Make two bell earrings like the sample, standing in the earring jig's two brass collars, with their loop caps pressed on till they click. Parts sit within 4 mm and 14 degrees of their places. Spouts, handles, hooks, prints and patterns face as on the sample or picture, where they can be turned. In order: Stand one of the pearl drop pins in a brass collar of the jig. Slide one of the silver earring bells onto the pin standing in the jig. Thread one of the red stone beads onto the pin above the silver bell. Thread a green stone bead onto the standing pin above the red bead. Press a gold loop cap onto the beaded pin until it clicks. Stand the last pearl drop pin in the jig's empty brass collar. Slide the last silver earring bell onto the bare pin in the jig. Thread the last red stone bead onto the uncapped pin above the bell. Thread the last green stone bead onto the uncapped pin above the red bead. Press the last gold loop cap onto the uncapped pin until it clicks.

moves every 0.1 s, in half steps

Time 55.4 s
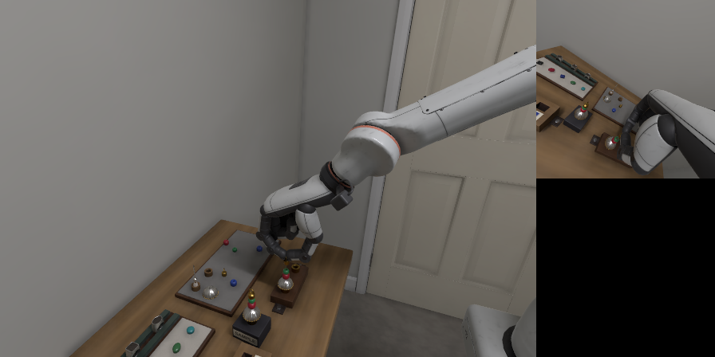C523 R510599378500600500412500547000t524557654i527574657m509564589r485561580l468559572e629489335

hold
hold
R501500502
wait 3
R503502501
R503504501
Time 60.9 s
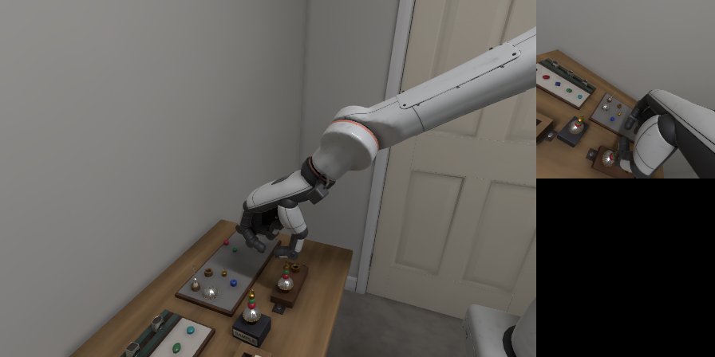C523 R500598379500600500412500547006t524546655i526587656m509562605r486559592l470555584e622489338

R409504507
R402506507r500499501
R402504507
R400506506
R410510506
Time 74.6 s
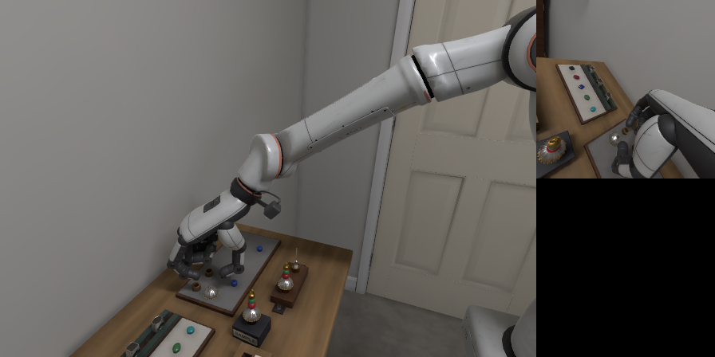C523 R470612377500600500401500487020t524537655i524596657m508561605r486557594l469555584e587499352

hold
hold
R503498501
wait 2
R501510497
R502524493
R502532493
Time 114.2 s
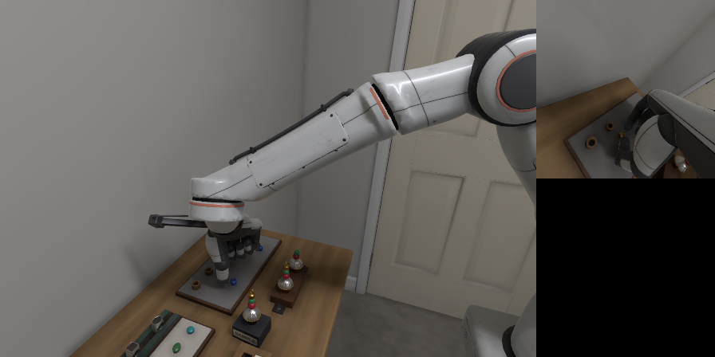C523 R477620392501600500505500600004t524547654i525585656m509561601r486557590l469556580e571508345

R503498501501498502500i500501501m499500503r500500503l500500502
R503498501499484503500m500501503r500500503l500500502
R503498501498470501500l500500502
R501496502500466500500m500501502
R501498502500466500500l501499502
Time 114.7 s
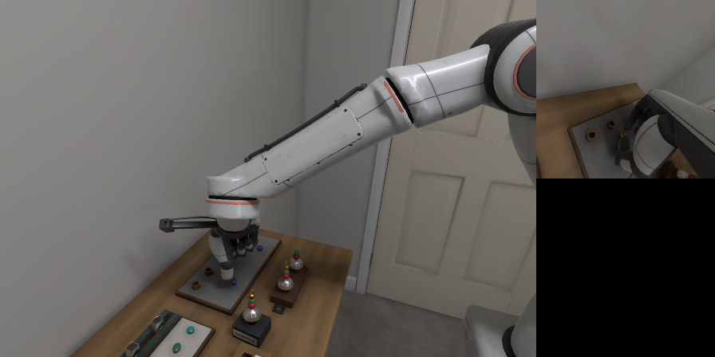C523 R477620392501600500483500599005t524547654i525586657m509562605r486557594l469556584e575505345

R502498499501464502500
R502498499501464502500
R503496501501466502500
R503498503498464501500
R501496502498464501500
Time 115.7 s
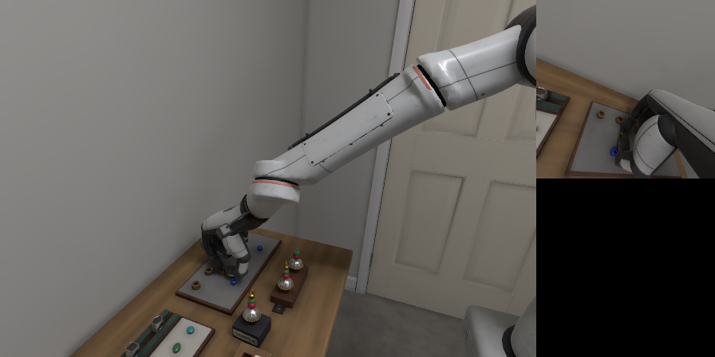C523 R476620392501600500424500565005t524547654i525586657m509562605r486557594l470555585e587499348

R503498501499482503500
R503498501499494503500
hold
Rt501503501i500497500
Rt500505501i500495500
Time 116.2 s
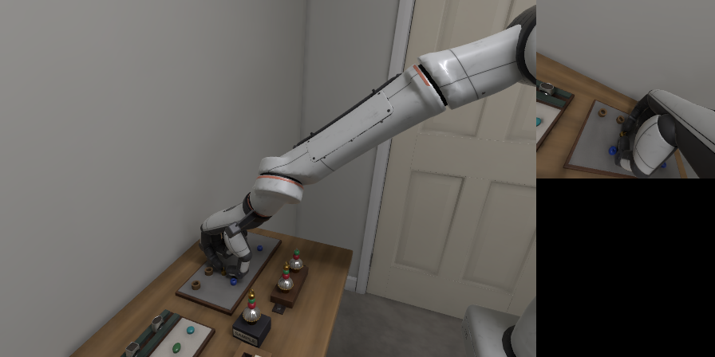C523 R476620392500600500421500561003t524549655i525585657m509562605r486557594l470555585e588498349

Rt500504500i500494499
Rt500504500i500494500
Ri501495500
Rt500503500i500495500
Rt500504500i501495500
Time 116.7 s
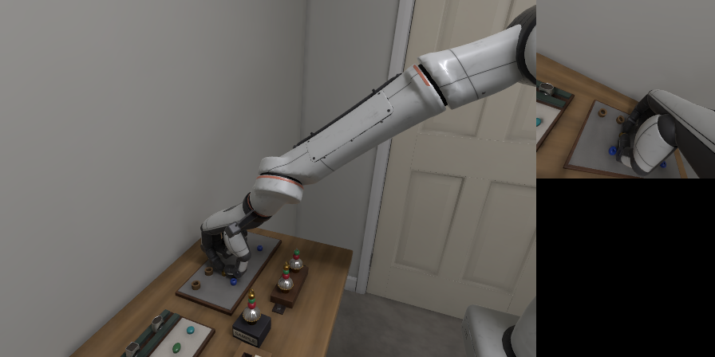C523 R476620392500600500421500561000t524554655i526578658m509562605r486557594l470555585e588498349

Rt500501498i500497498r500500499
Rt501503498i501496497m500500497r500500497l500501497
Rt501502498m500500496r500500496
Rt501504499i501496499m500500496r500500496l501500496
Rm500500496r500501496l501500497
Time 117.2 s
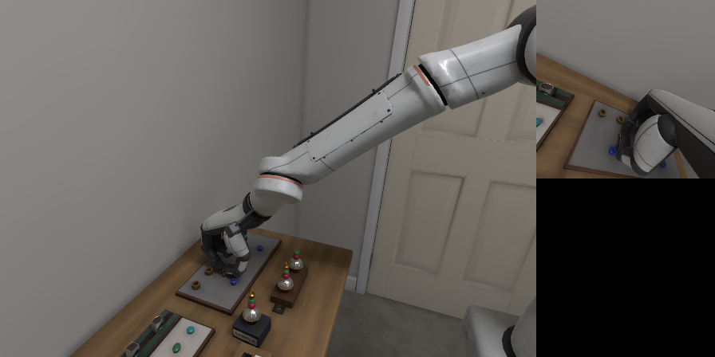C523 R476620392500600500421500561000t525555654i527575656m509562601r486557590l470556581e588498349

hold
Rt500502499i500498499
Rt500501500i500499500m500500501r500500501l500500501
Rt500499500i500501500m500500502r500499502
Rt500498500i500502500
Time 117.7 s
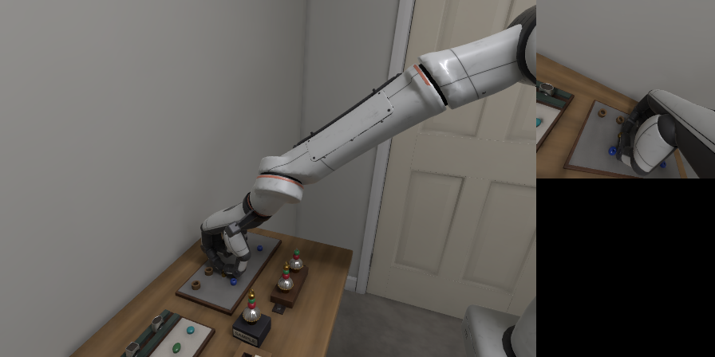C523 R476620392500600500421500561000t525555654i527576656m509562600r486557589l470556580e588498349

Rt500497500i500502500
Rt500497500i500503500
Rt500494500i499507500m500500501r500500501l500500501
Ri499508500m500500503r500500502l500500502
Ri499506500r500500503l500500502
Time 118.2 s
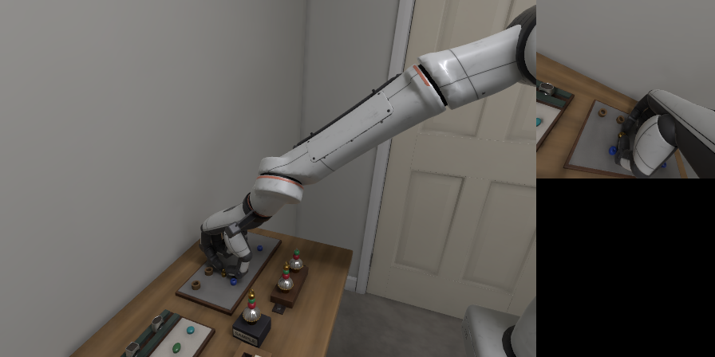C523 R476620392500600500421500561003t524548654i526584656m509562602r486557591l469556582e588498349

Rm500500503l501500502
Ri499501500r500500502l501500502
R499496496t500500501m500500502l501499502
R498496494t500504500i500498500
R499498496t500505500i500495500
hold
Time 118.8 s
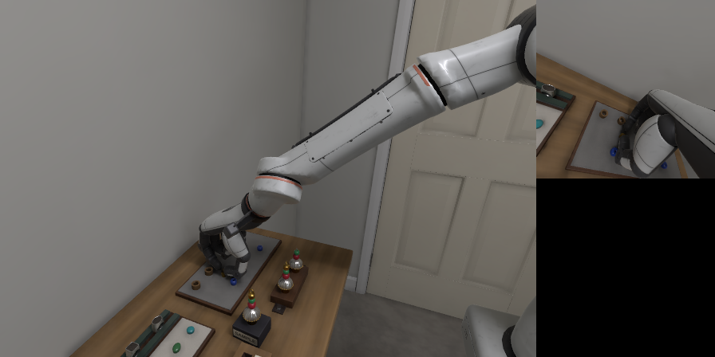C523 R476620391500600500421500561001t524551654i525584657m509562605r486557594l470555585e587498349

Rt500503500i501495500
Ri501495500
Rt500502500i501495500
Rt500503500i500495500
Rt500504500i500496500
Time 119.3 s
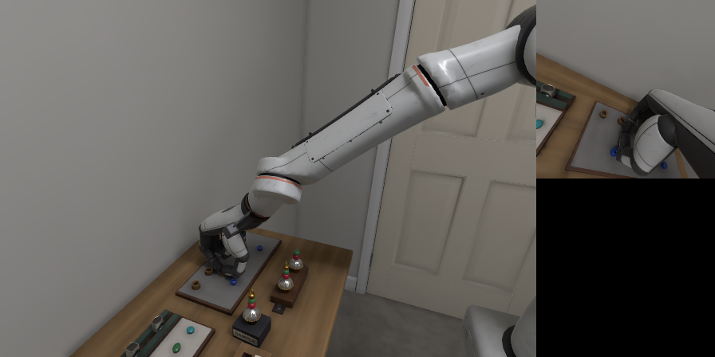C523 R476620391500600500421500561000t524554654i526577657m509562605r486557594l470555585e587498349

Rt500501500i500498499
Rt501502498i501497497m500500497r499500498l500501498
Rm500500496r499500496l500501497
Rt500503499i500496499m500500495r500500496l500500496
Rt500504499i500496499m500500496r500501496l500500496
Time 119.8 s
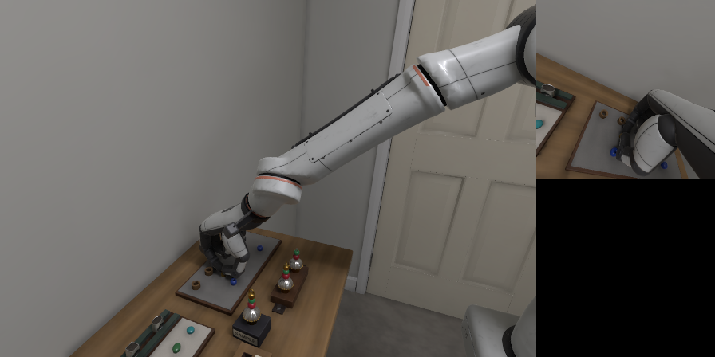C523 R476620391500600500421500561000t525555654i527575656m509562601r486557590l470556582e587498349

Rm500500496r500501497l501501497
Rt501505498m500500496r500501497l501501497
Ri501496498m500500496r500501497
R504490500t501506498i501495498r500501497l500501498
R508480499t501506497i501494497m500501497r500501497l500501498
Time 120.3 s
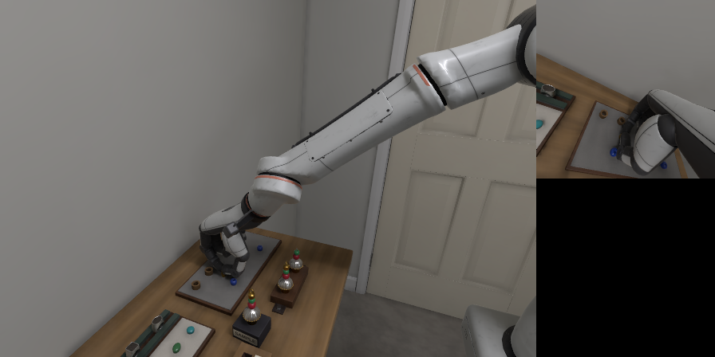C523 R476619391500600500421500561000t525556654i527575656m510562595r486558585l470557577e588498349

R522466500500498500500
R539458502500496500500t501507497i501493497m500501497r499501497l500501498
R562456504500492500500
R581458505500490500500t501508496i502492496m500500497r500501497l500501498
R590460506499488498500
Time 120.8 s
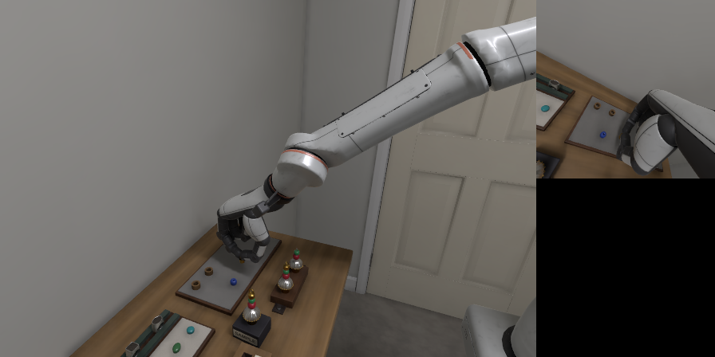C523 R489609392499600500418499557000t525556654i527574656m510563591r486560582l469559574e603492345

R592460506499488498500t501509496r500502498l500500498
R589462504499488498500
R585466504499488498500
R572474505499490496500
R557482504499494496500
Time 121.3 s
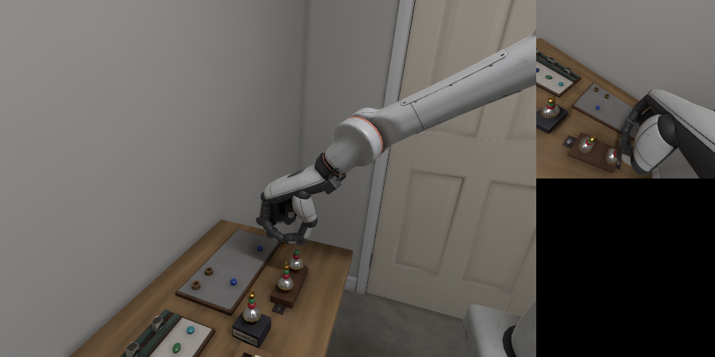C523 R512600394499600501412499548000t525556654i528574657m510563590r486561580l468559572e624489337

R537494503
R522504500
R509506501
hold
hold
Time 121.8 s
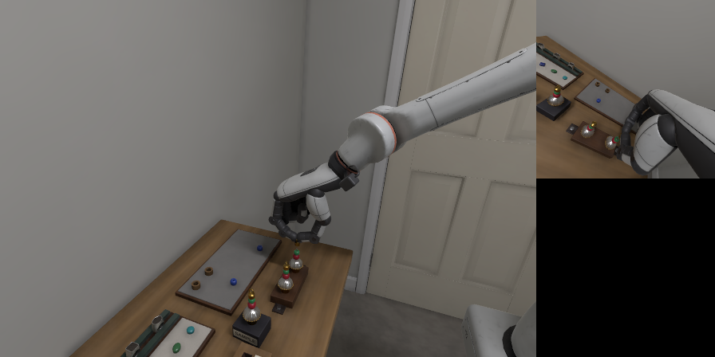C523 R517599394500600500412500547000t525556654i528574657m510563590r486561580l468559572e628489335

hold
hold
hold
R501504502
R503506503
R503506503
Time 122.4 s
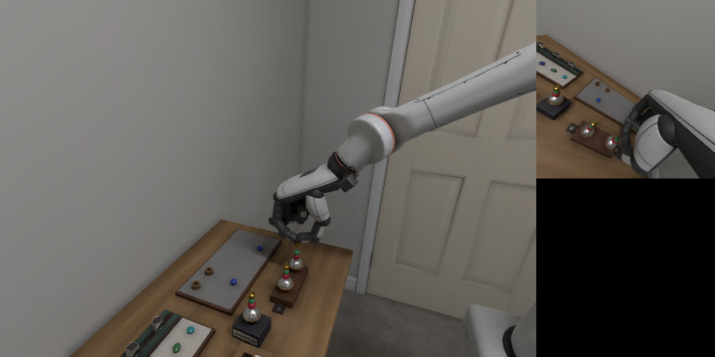C523 R517600394501600500412500547000t525556654i528574657m510563590r486561580l468559572e627489335

R503504501
R502506499
R500506500
R500506500
R503506501
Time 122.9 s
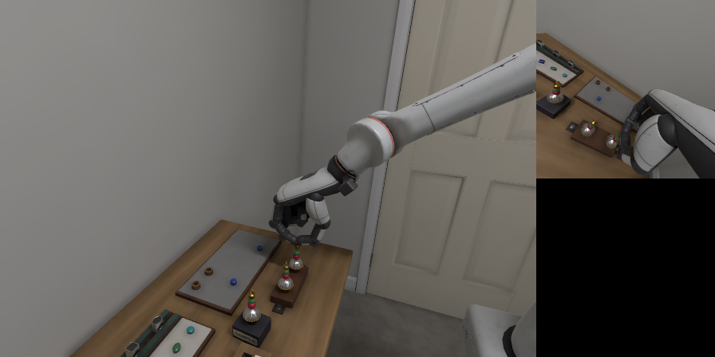C523 R517602394500600500412500547000t525556654i528574657m510563590r486561580l468559572e626489336

R503506501
R500504500
hold
R502502499
hold
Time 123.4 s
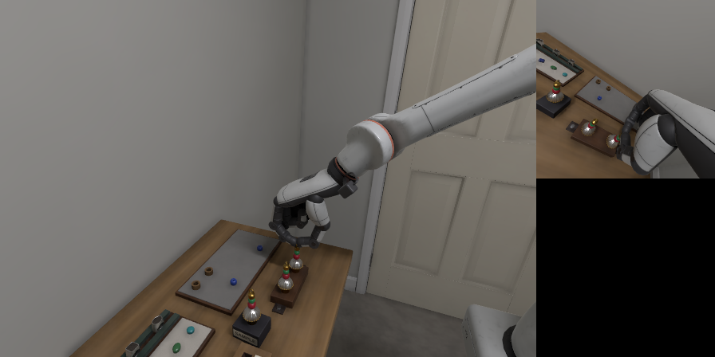C523 R517603394500600500412500547000t525556654i528574656m510563590r486561580l468559572e626489336

R500498500
hold
R503500501
R503500501
hold
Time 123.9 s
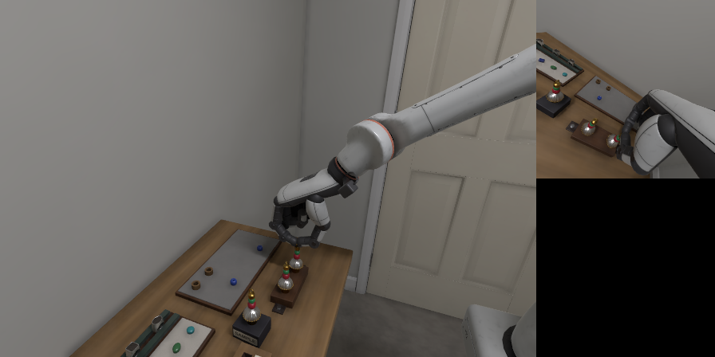C523 R517603394500600500412500547000t525556654i528574656m510563590r486561580l468559572e626489336

hold
R502504499t502509495m500501499
R502506499t503517491i502485491m499500501r500499501l501500501
R504510499t505527483i504476483l501500502
R504512499t505529481i505474481l501500501
R504516499t506529481
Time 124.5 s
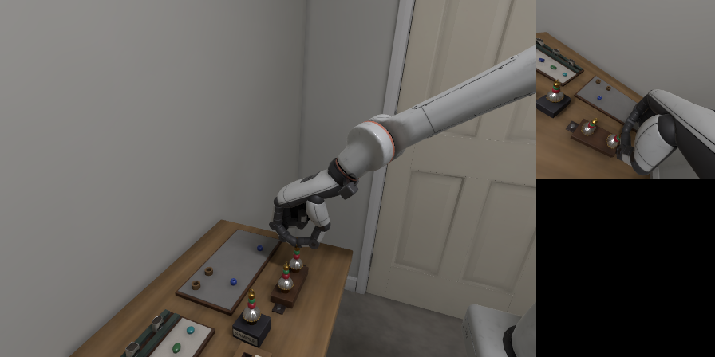C523 R517603394500600500412500547000t524557654i527574656m509563591r486560581l469559573e626489336

R504518499t506530481i506473481
R506522498i506473480
R505524496t506531480i506472480m500500499r499501499
R505524496i507471479l500500499
hold
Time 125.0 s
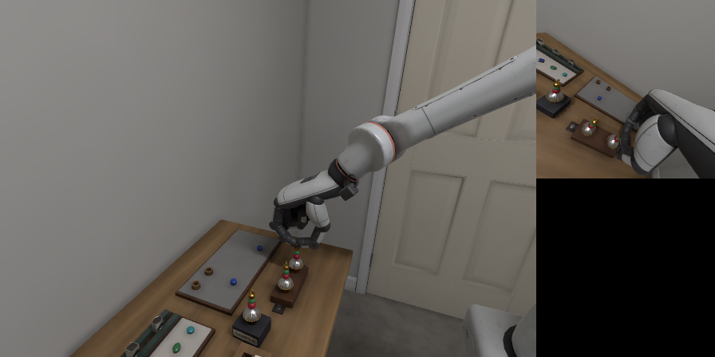C523 R517604394499600501412499547000t524556654i527574656m509563590r485561580l469559573e626489336

hold
R507528497t506532479i507470477m500501499r500500499
R507532497
R508534499
R508538499
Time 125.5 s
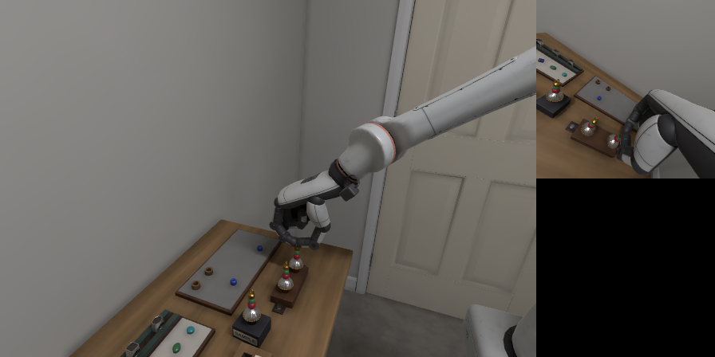C523 R517604395499600501412499547000t524556653i527574655m509564589r485561580l468559572e626489336

R509540496
R511544496
R511546496
R511550496t506532481i507470479l501501500
hold
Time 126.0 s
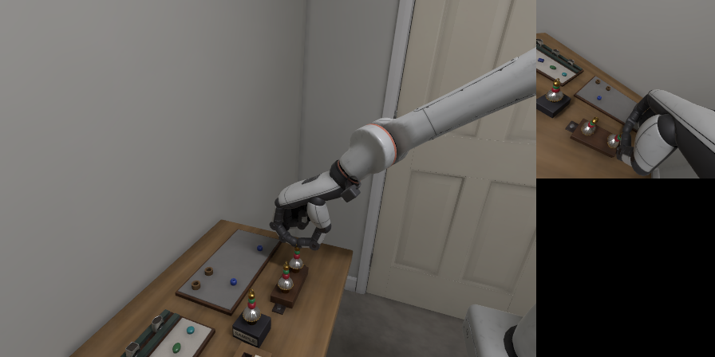C523 R517604395498600501412498547000t524557652i527575654m509564589r485561580l469559572e626489336

hold
hold
R507542495t505530483i506471481
R507534495t504527486i505474485m500500499r500501499l500500499
R506528498499498496500t504523489i505478488r500501498
R504522499t503519491i503481490m500501498
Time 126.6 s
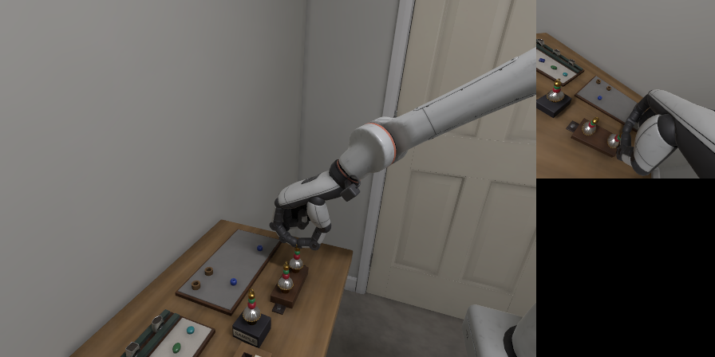C523 R517604394499600500411499546000t524557653i527574655m509564588r486562579l468560571e626489336

R504514499t503515494i503485493
R502508499t502513495i502488495m501500500
R502504499t502512495i502489495m500499501
R500500500t502511495r500500501l501500501
R500498500t502510495i502490495m500500501
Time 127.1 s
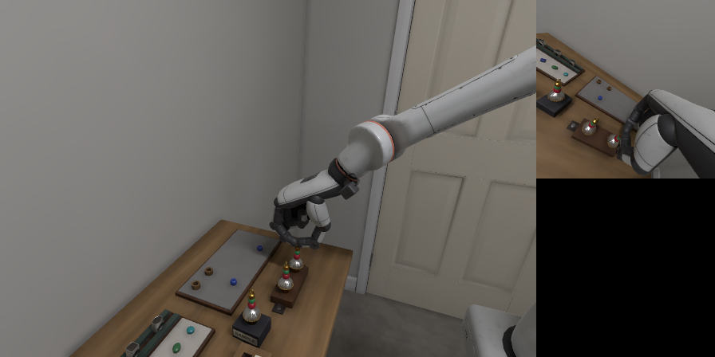C523 R517603394500600500411500546000t524557654i527574656m509564588r486562578l468560571e626489336

hold
Rt502509496i502491495m500500501
hold
Rt501509496
hold
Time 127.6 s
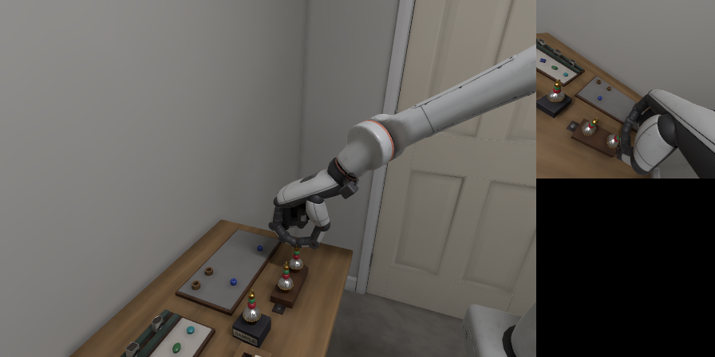C523 R517603394500600500411500546000t525557654i528574656m509564589r486562579l468560572e626489336

R502502499
hold
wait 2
Rt501506497i500494496
Rt500502499i500498499
Rt500499500i500501500
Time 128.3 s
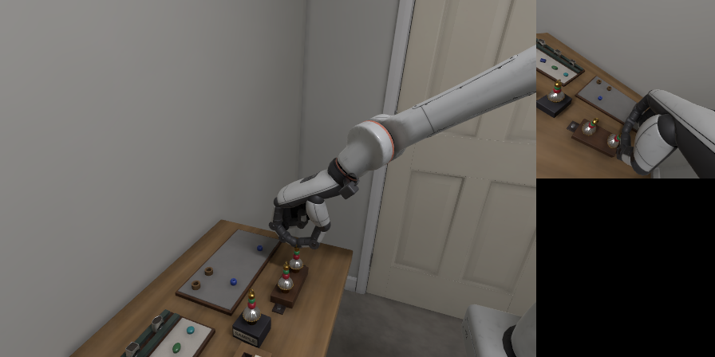C523 R517603394500600500411500546000t524556654i527574656m509564589r486562579l468560572e626489336

R501500502t500499500
Rt500498500i500502500
Rt500498500i500503500
Rt500494500i499508500m500499503r500499502l500499502
Rt500492500i498509500m500499508r500500505
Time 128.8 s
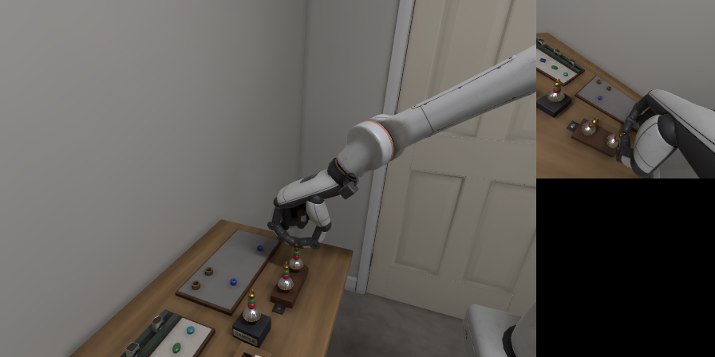C523 R517604394500600500411500546000t524552654i527579656m509564589r486561580l468559572e626489336

Rt500495500m500499508r500499506l501497507
Rt500499500m500500509r500495507l502496506
R502496499t500499500i499502500m500499508r500497508l501498507
R502484499t500494500i499507500m500498506l501500505
R502468499t499488501i498511500m500500503r500500503
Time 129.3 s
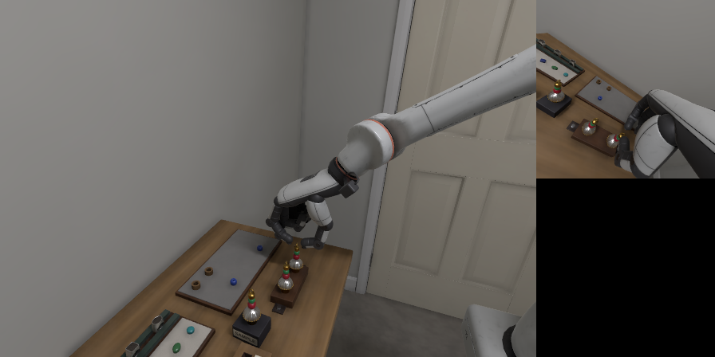C523 R517602394500600500411500546008t524546654i525588656m509561603r486558591l469556582e626489336

R503444503t500490501m500500502r500500503l501500502
R508428505t500494500i499505500
R517428511l500500501
R525436514
R522452513
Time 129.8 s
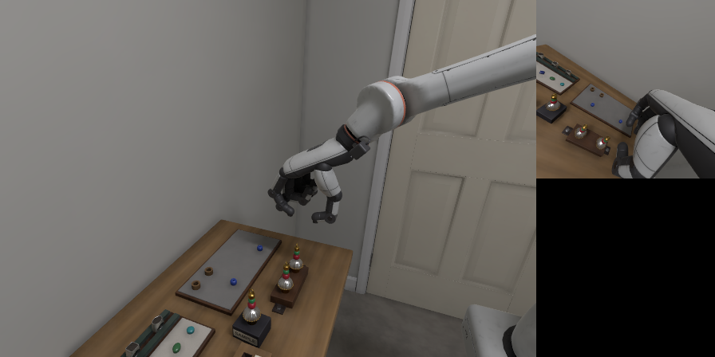C523 R521585396500600500411499546023t524535655i524597656m509561605r486558594l469556584e634490330

R514468510
R508486505
hold
hold
hold
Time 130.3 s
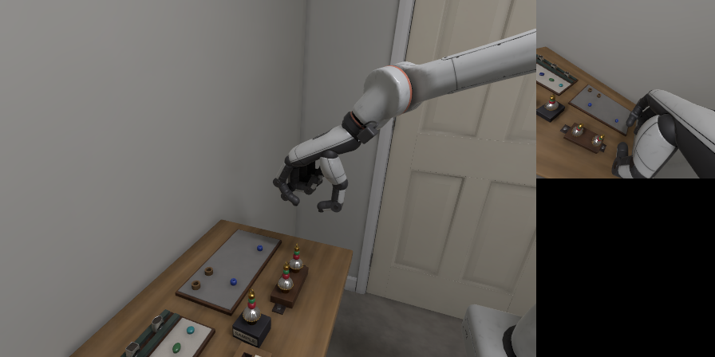C523 R523581397500600500411500546023t524535655i524597656m509561605r486558594l469556584e636490329

hold
hold
hold
hold
hold
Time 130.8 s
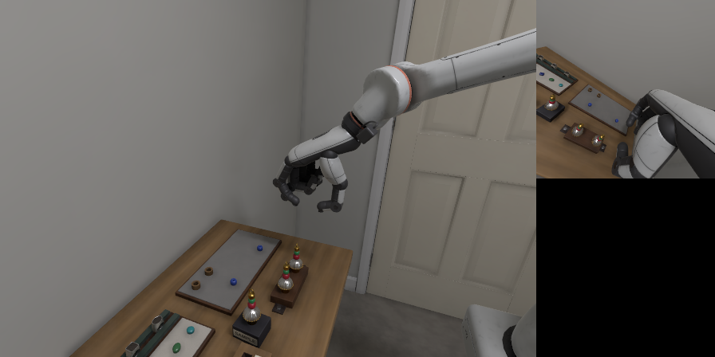C523 R523581397500600500411500546023t524535655i524597656m509561605r486558594l469556584e636490329

done
